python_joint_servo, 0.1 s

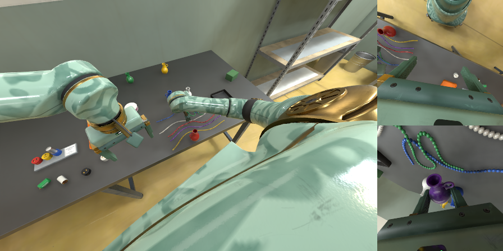R joints 35 40 -49 102 34 -106 79, 533 -335 62, 55 -47 -69, 17 87 -46, 47. L joints 112 9 -105 112 -104 87 -107, 348 -15 226, 0 0 -100, 0 100 0, 110. Torso joints 353. Camera 116 -45 577, 43 -35 -83, -63 -78 0
right.servo_j([0.608, 0.692, -0.859, 1.774, 0.597, -1.847, 1.385])
right.gripper.move(0.047)
left.servo_j([1.962, 0.161, -1.830, 1.946, -1.822, 1.518, -1.864])
left.gripper.move(0.110)
torso.move(0.353)

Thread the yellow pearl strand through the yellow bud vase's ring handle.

right.servo_j([0.650, 0.718, -0.905, 1.782, 0.662, -1.916, 1.286])
right.gripper.move(0.037)
left.servo_j([1.963, 0.161, -1.829, 1.948, -1.822, 1.519, -1.864])
